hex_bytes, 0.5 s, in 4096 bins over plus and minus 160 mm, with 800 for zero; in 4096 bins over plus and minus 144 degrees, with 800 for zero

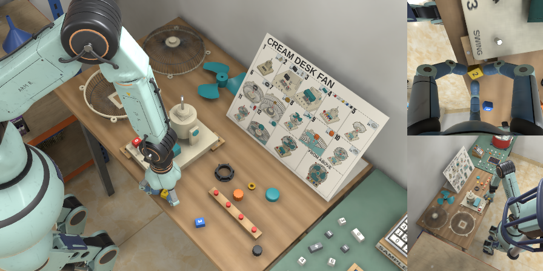R -108 1155 622, 0 100 0, 100 0 2, 32, tips 0 -24 132, 21 12 132, -20 11 132. Base. Camera 1168, 0 81 58, 100 0 0

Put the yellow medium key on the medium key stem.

800800800800800800DF480085F8017A77D78078547D5802800800800
